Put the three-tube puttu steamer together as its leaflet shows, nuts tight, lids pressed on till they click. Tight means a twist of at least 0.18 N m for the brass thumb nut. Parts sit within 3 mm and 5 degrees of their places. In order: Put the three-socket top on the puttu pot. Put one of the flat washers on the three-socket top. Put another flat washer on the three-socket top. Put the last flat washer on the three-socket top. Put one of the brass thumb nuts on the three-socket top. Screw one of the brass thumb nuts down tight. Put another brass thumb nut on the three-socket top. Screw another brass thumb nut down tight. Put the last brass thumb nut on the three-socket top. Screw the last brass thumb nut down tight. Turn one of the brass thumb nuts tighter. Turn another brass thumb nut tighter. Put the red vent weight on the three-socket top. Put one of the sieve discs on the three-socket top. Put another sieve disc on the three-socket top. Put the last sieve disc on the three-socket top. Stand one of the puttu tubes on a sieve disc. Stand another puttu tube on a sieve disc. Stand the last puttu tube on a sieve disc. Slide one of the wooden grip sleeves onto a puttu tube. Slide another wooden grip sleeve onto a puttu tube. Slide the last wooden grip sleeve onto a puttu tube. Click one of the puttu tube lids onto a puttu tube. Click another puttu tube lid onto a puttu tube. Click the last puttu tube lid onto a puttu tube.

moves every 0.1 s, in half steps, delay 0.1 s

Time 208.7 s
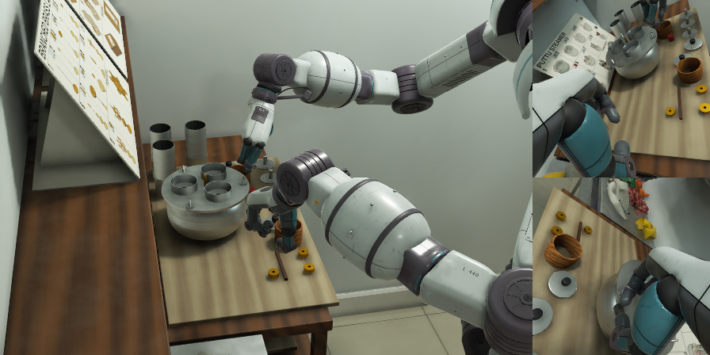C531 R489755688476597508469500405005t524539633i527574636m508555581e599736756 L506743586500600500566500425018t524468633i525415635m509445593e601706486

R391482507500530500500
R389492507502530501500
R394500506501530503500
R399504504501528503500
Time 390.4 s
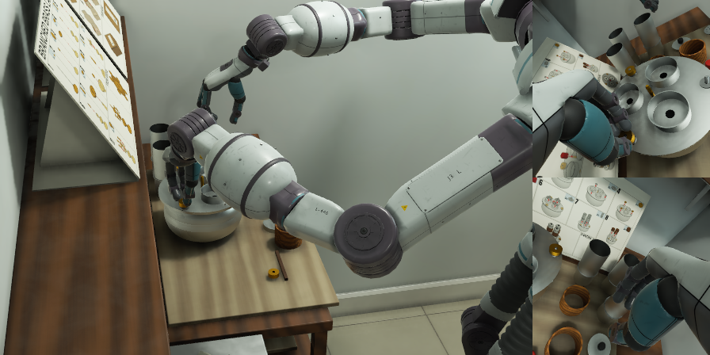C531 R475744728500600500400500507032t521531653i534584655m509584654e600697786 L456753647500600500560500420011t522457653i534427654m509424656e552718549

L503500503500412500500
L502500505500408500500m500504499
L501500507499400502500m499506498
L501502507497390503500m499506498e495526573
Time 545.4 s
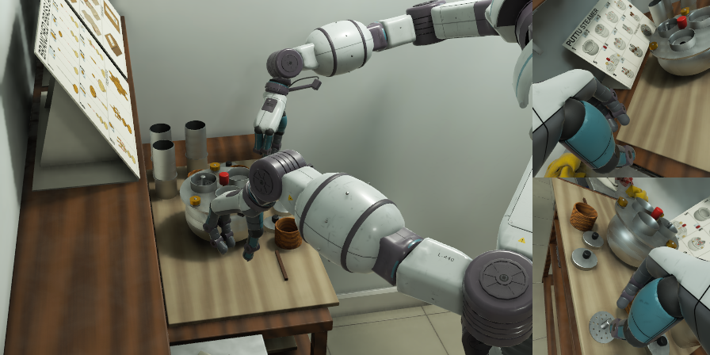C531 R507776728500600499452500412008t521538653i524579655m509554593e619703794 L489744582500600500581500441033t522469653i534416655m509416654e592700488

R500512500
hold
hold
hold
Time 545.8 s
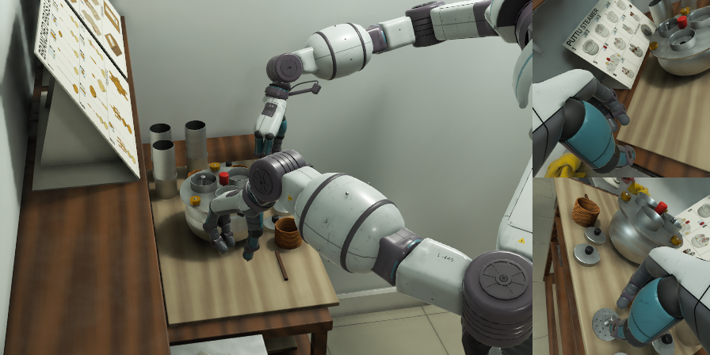C531 R507777728500600500452500412008t521538653i524579655m509554593e619704793 L489744582500600500581500441033t522469653i534416655m509416654e592699488

R498514499
R497526501
R500532500
R499526502
R500516500
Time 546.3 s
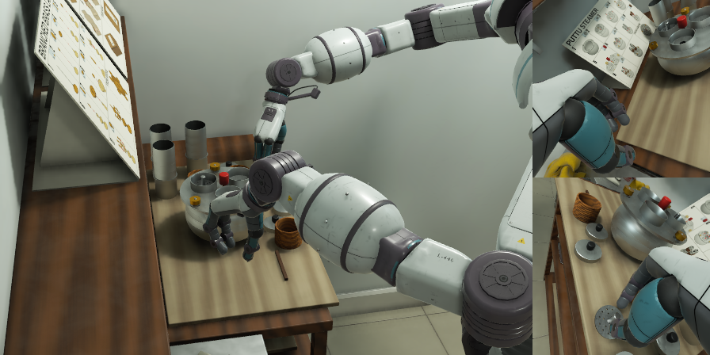C531 R507782728500600500452500412008t521538653i524579655m509554593e619706792 L489744582500600500581500441033t522469653i534416655m509416654e592700488

hold
hold
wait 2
Rt500503500i500496500
Rt500505500i500495500
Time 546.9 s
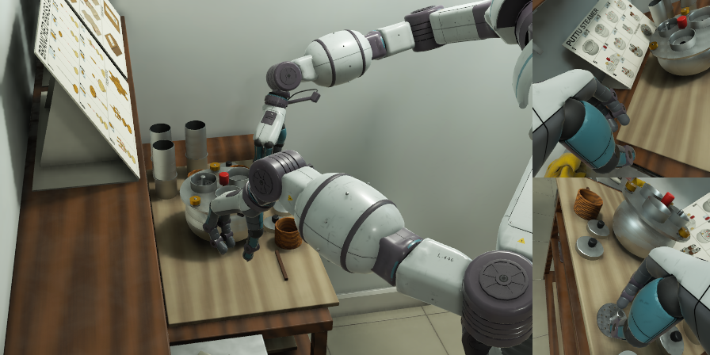C531 R507783728500600500452500412008t521538653i524579655m509554593e619707792 L489744582500600500581500441033t522469653i534416655m509416654e592699488

Ri501494500
Rt500504500i501494500
Rt500504500i501494500
Rt500501500i500498500
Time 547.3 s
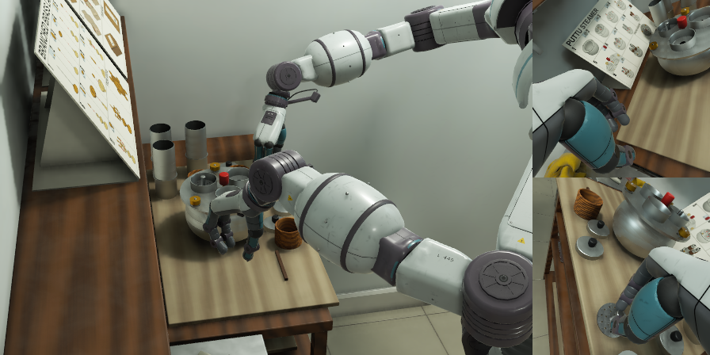C531 R507783728500600500452500412000t522543653i524572656m509554593e619707792 L489744582500600500581500441033t522469653i534416655m509416654e592699488

Rt500504498i500496498m500500498
Rt501506498i501494498m500499496
R500492500t500507498i501493498
R500476500m500500496
R500456500m500500496
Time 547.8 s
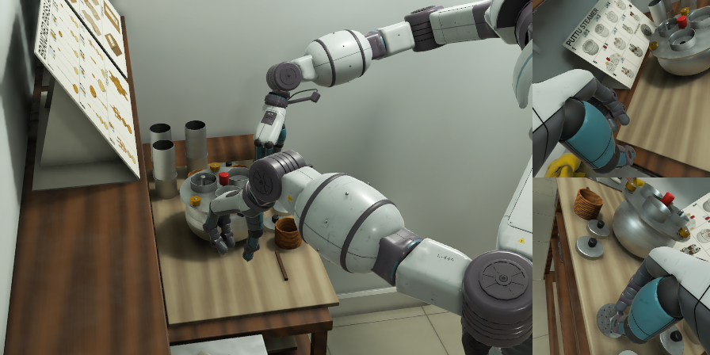C531 R507782728500600500452500413000t521543653i524571655m509553589e619706792 L489744582500600500581500441033t522469653i534416655m509416654e592700488

R500438500m500500496
R497420497t501506499m500500496
R496406489e494462513
R491400476m500501497e485462509
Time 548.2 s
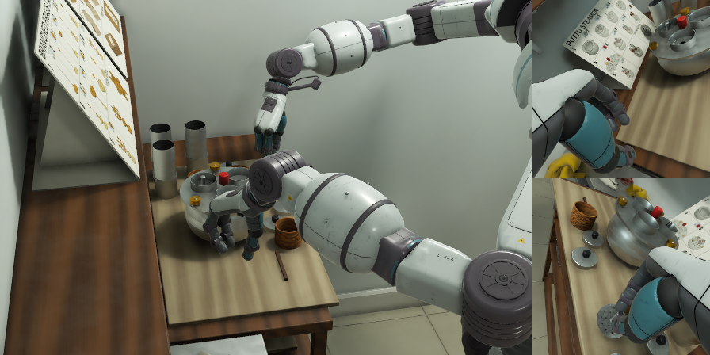C531 R507769728500600500452500413000t521543653i524571655m509554584e619700795 L489744582500600500581500441033t522469653i534416655m509416654e592699488

R485400460500502500500
R478416437
R471432419501504498500
R466450405
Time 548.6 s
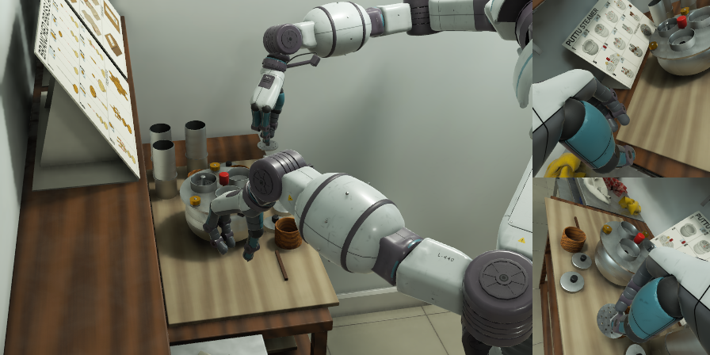C531 R503750718500600500451500413000t521543653i524571655m509555582e612697793 L489744582500600500581500441033t522469653i534416655m509416654e592699488

R465464398500504500500
R464474396e430508455
R464476396499504502500e429504452
R464476396500504500500
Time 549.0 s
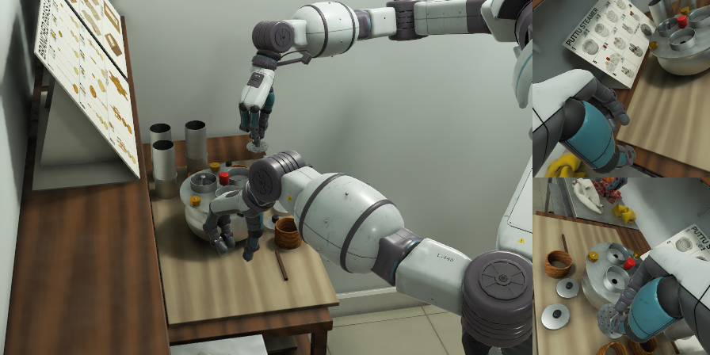C531 R496743698500600500448500414000t521543653i524571655m509555582e597698784 L489744582500600500581500441033t522469653i534416655m509416654e592699488

R464478396500504500500
R463480393
R463480393499504502500
R465490398e437502436
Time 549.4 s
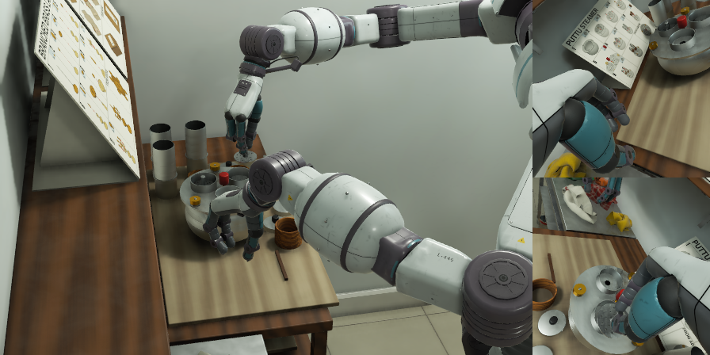C531 R489739677501600500446500416000t521543653i524571655m509555582e583700771 L489744582500600500581500441033t522469653i534416655m509416654e592699488

R467502404499504502500
R474518422
R481534445
R489540471
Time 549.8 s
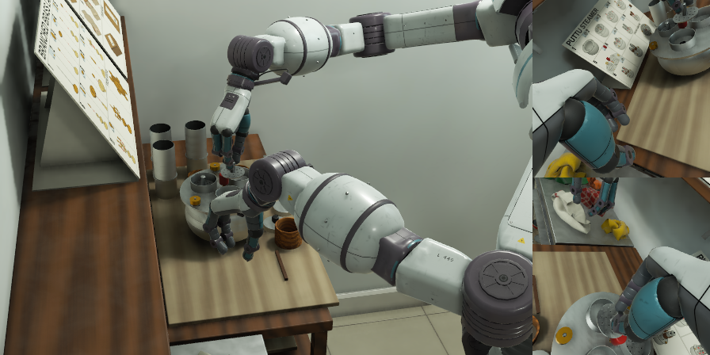C531 R482740659501600500445500417000t521543653i524571655m509555582e573702760 L489744582500600500581500441033t522469653i534416655m509416654e592699488

R496536489t502507498m500501499
R499522497
hold
hold
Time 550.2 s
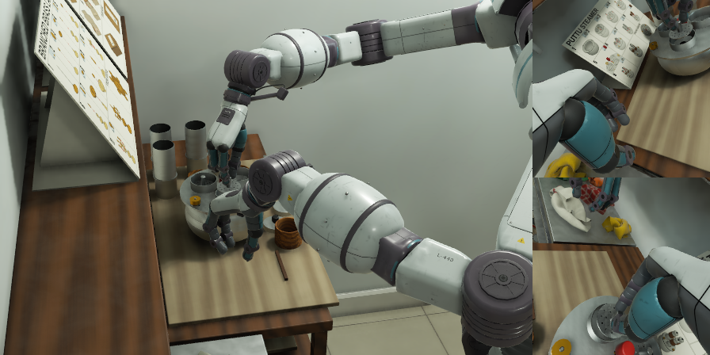C531 R481746656500600500444500417000t521544653i524571655m509556581e574705758 L489744582500600500581500441033t522469653i534416655m509416654e592699488

hold
hold
R502508501497500501500
R502514501494500504500
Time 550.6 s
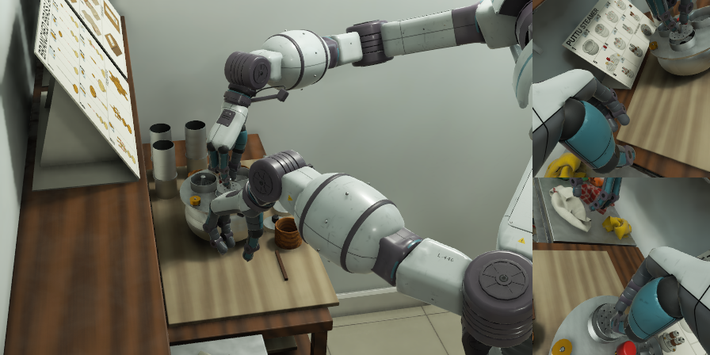C531 R481747656500600499445499417000t521544653i524571655m509556581e574705758 L489744582500600500581500441033t522469653i534416655m509416654e592699488

R502520501
R500516500
R501520498
R501524498
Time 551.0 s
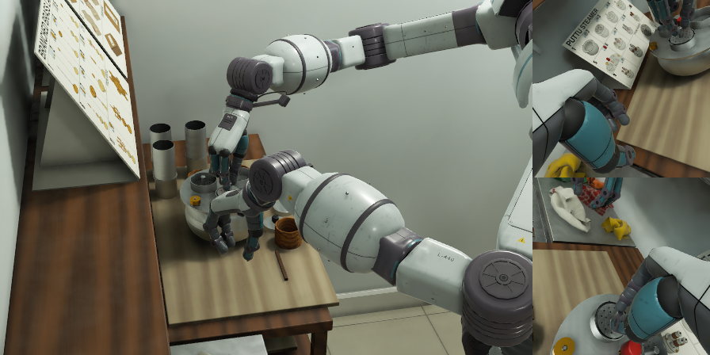C531 R482751656498600497445497417000t522544653i524571655m509556581e576707759 L489743582500600500581500441033t522469653i534416655m509416654e592699488

R500524500
R499520502
R500512500
hold
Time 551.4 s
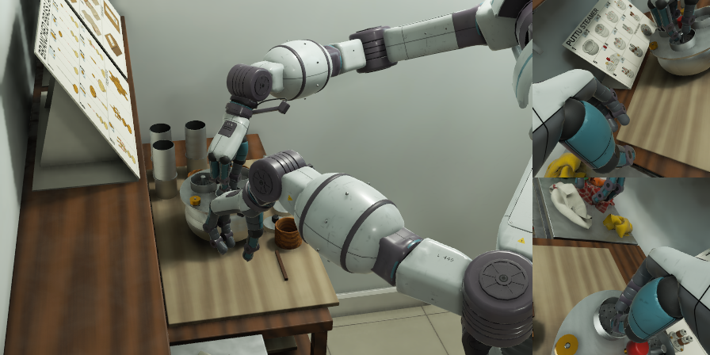C531 R481755656498600497445497417000t522544653i524571655m509556581e576709758 L489744582500600500581500441033t522469653i534416655m509416654e592699488

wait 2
R500502500t501503499i501497499
Rt501500500i500500501
Rt500499500i500501500
hold
Rt500499500i500501499
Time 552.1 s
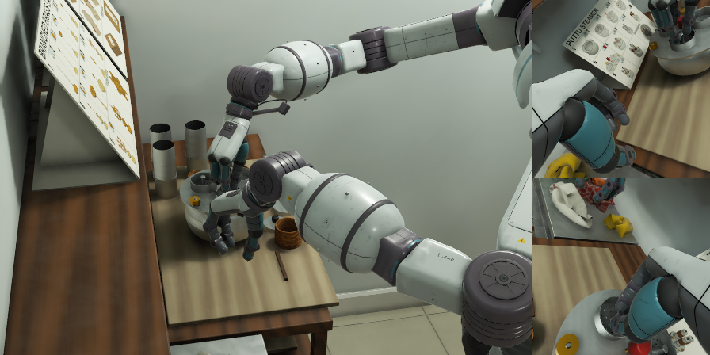C531 R482755656498600497445497417001t522542653i524573656m509556581e576709758 L489744582500600500581500441033t522469653i534416655m509416654e592699488

Rt500499500
Rt500495500i499505500m500500501
Rt500495500i499506500m500499506
Rm500500505
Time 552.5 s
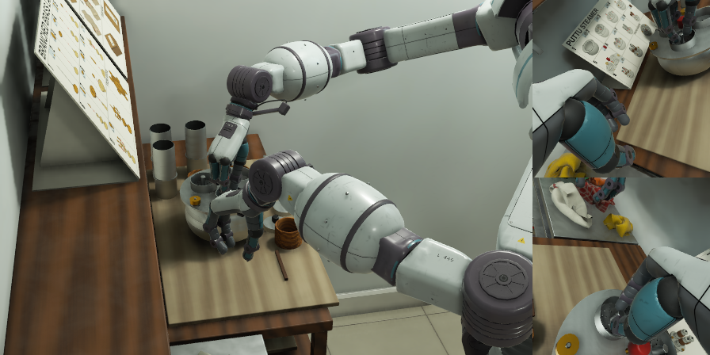C531 R481755656498600497445497417006t522539653i524576655m509556581e576709758 L489744582500600500581500441033t522469653i534416655m509416654e592699488

Rt500499500i500502500m500499508
Rm500499506
hold
Rm500500503
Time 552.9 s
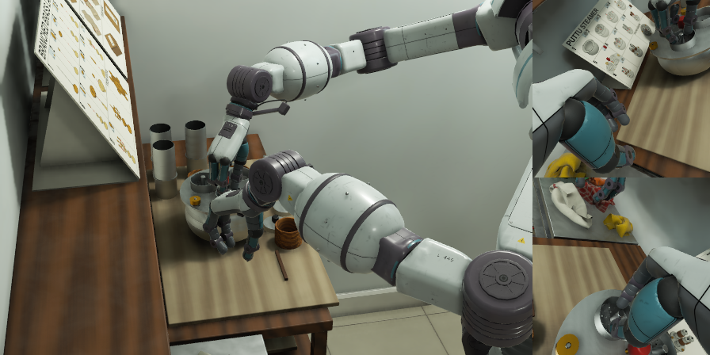C531 R481755656498600497445497417008t521538653i524579655m509554591e576709758 L489744582500600500581500441033t522469653i534416655m509416654e592699488

hold
hold
Re502508496
Re508530486
R501500498e514552474
